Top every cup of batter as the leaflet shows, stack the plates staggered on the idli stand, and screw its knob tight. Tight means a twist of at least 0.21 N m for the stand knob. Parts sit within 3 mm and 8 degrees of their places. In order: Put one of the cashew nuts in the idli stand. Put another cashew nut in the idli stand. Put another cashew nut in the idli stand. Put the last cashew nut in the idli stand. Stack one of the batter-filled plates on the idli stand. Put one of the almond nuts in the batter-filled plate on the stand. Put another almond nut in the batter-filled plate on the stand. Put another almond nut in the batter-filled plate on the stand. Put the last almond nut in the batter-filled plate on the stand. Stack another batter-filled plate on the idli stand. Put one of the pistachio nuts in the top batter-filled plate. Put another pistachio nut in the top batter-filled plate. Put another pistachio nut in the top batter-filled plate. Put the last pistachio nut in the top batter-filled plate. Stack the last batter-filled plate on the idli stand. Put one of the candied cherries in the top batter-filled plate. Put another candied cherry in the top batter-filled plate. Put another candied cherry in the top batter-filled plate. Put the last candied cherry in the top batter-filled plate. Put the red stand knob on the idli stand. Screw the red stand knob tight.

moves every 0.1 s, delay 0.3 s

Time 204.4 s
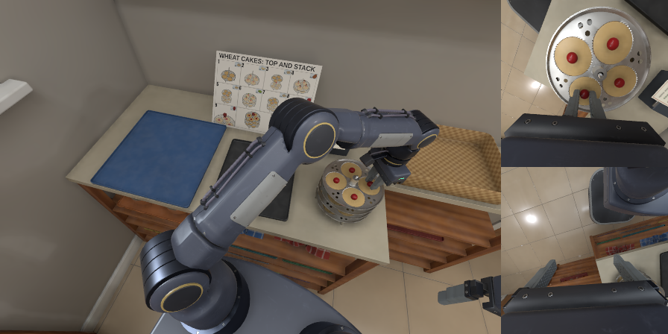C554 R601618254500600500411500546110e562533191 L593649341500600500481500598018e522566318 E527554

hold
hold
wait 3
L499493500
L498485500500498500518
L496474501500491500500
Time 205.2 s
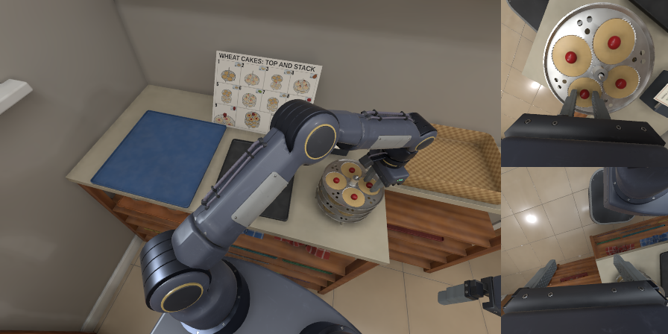C554 R601618254500600500411500546110e562533191 L593650342500600500481500598028e523567318 E527554

L491468504500483500500
L479470511500476499500
L466478519500471500500
L454487527500471500500
L447496532500474500500
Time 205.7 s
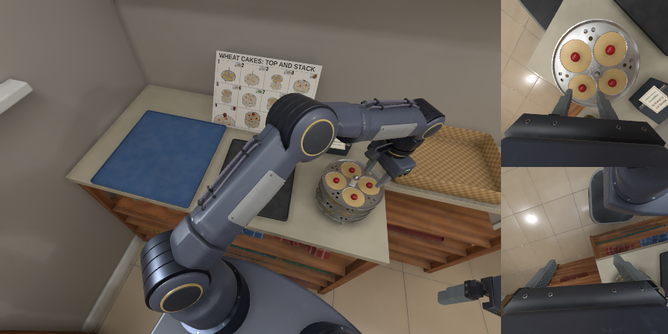C554 R601618254500600500411500546110e562533191 L591640343500600500465500594046e520563317 E527554

L442504534500478500500
L443509533500481500500
L444513533500484500500
L444516533500487500500
L446519532500489500500
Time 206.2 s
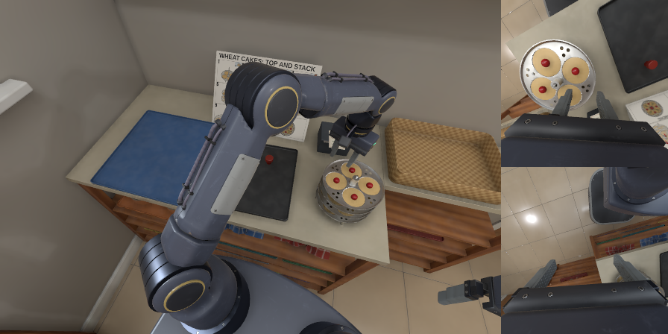C554 R601618254500600500411500546110e562533191 L567637358500600500427500569046e505551320 E527554

L446521531500491500500
L447525531500492500500
L450528529500494500500
L457530525500495500500
L463531521
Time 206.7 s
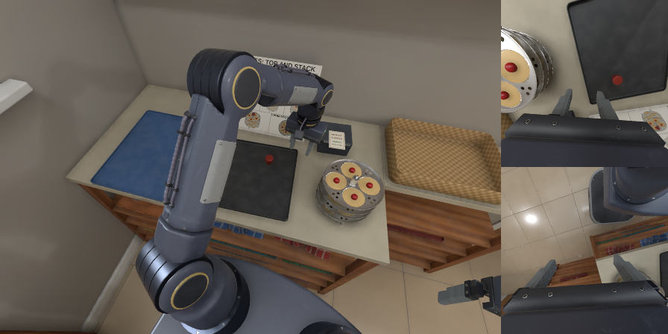C554 R601617254500600500411500546110e562533191 L539646375500600500414500552046e491549327 E527554

L474528514
L483524509
L491517505
L496512502
L498508501
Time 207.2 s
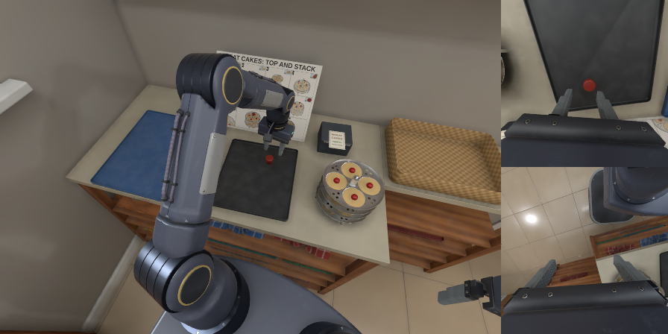C554 R601617254500600500411500546110e562533191 L521661386500600500412500547046e484555335 E527554

L499506500
L499503500
L499500499500499500500
L499499499
L500499499
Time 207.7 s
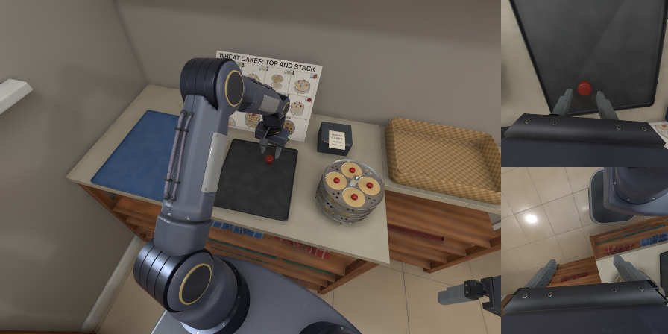C554 R601617254500600500411500546110e562533191 L520667387500600500412500547046e484559338 E527554

hold
hold
L500499499
L501500499
hold
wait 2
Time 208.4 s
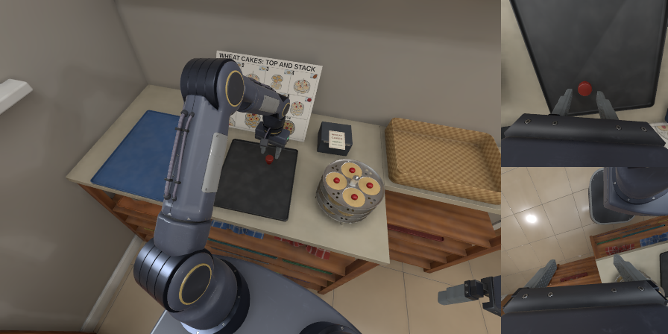C554 R601617254500600500411500546110e562533191 L520667387500600500411500546046e484559338 E527554

hold
hold
L499499499
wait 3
L499505500
L499512500
L498519500
L498521500
L499519499
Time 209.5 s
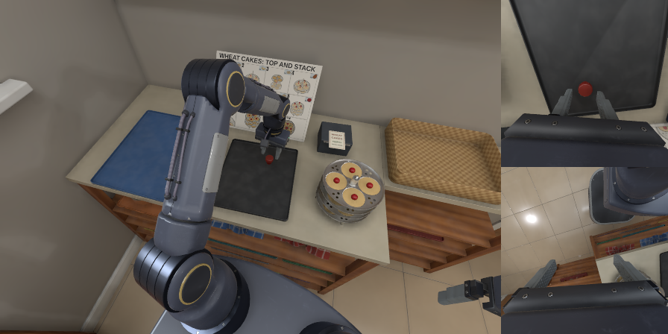C554 R601617254500600500411500546110e562533191 L520669387500600500411500546046e484559339 E527554

L500512499
L499506499
hold
hold
L500499500500500500479
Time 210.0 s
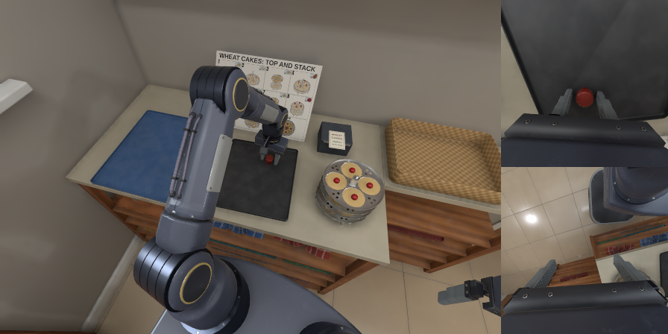C554 R601617254500600500411500546110e562533191 L520678387500600500411500546046e486564342 E527554

hold
hold
hold
hold
hold
hold
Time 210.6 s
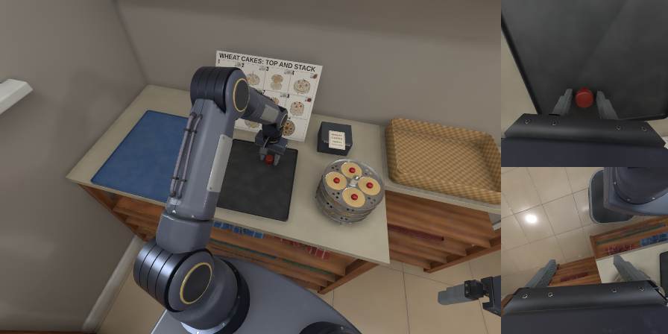C554 R601617254500600500411500546110e562533191 L519678387500600500411500546046e486565342 E527554

hold
L499499499501500500492
hold
hold
hold
L501494499500498500500
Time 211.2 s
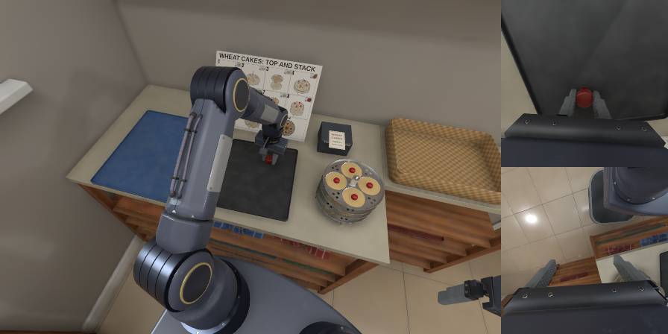C554 R601617254500600500411500546110e562533191 L519678387500600500411500546030e486565342 E527554

L504487497500493500500
L511479492500481500500
L519474486500468500500
L529469478500457500500
L537464473500449500500
L542463469499446500500
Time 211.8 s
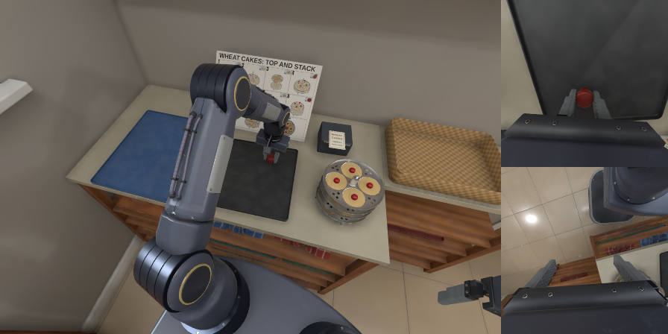C554 R601617254500600500411500546110e562533191 L521673386500600500406500535030e488561339 E527554

L546462468500444500500e528484465
L549462466500443500500e528486462
L549463465500443500500
L549465465500444499500
L549466465500443499500
